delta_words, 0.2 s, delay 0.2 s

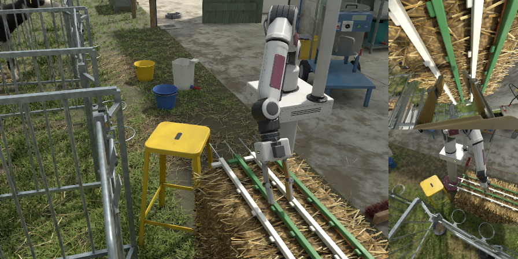R 275 742 909, 17 85 -50, 95 0 31, 54. Camera 1533, 0 48 88, 100 0 0

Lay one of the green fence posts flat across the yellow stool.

R right 10 down 44 near 27 tipnear 1
